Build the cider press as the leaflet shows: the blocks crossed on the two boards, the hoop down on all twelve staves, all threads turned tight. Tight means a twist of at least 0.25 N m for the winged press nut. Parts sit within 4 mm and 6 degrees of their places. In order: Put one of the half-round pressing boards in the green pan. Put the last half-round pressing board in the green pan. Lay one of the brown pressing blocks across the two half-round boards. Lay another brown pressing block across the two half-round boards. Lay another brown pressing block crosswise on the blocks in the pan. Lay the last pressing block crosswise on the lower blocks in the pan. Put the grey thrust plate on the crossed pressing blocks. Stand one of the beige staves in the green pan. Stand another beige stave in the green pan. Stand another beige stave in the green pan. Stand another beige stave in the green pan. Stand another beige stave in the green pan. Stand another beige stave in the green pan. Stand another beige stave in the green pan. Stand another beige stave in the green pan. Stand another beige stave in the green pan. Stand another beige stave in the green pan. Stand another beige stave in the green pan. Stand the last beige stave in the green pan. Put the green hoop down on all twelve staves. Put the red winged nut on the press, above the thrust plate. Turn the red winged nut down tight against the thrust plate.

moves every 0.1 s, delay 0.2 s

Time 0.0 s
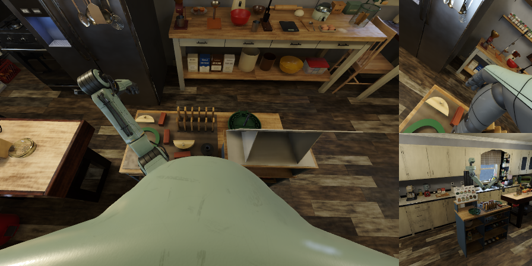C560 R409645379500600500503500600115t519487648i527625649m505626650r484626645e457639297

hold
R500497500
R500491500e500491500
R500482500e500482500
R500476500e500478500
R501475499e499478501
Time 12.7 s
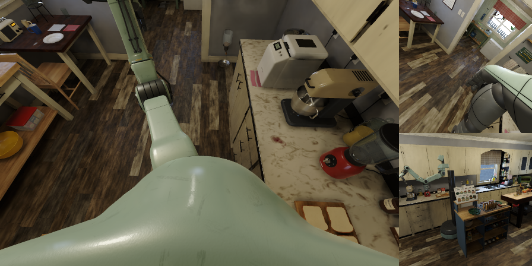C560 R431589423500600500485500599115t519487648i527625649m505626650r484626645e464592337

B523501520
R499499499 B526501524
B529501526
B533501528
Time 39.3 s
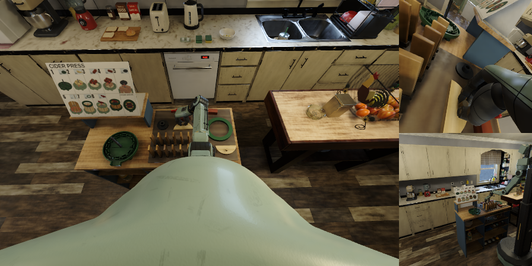C560 R472719395500600500404500528008t519541649i531569651m508568650r487548580e502644307

hold
R500500500t501509498i499494499m500496499r500500496
Rr500500497
R500498499r500500497
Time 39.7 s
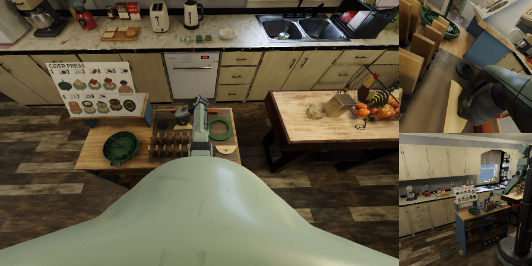C560 R472719395500600500404500528006t519543649i531569650m508568650r487549577e502644307

R498487498i499494498r500500497
R493474495r500501497
R485465490
R478463484500501500500r500501497
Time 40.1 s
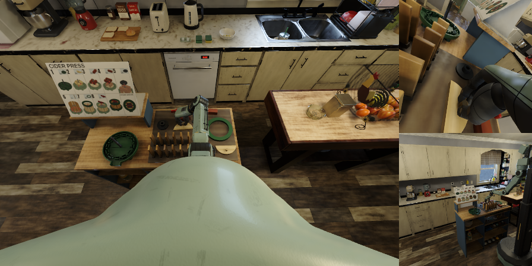C560 R472717394500600500404500528006t519543649i531569651m508567650r487549573e502645306

R474460482
R472459481
R470458482r500502498
R469460482499501500500
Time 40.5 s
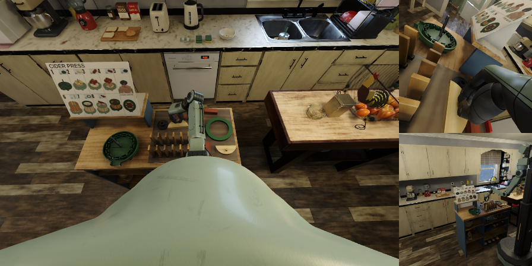C560 R463700389500600501404500529006t519543649i531568651m508567650r487550570e499650299

R464468480
R457479478499501500500
R452488479
R450492480499501501500
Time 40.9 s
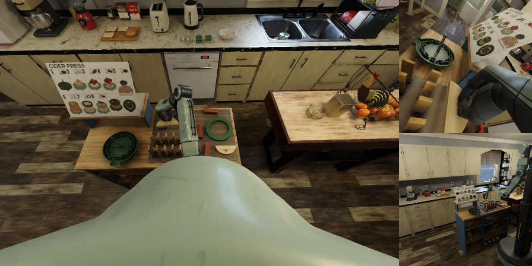C560 R449684380501600501405500530006t519543649i531568651m508567650r486552568e493652294

R450493482500501501500
R450493484500501500500
R449493486500501500500
R447493488500501501500
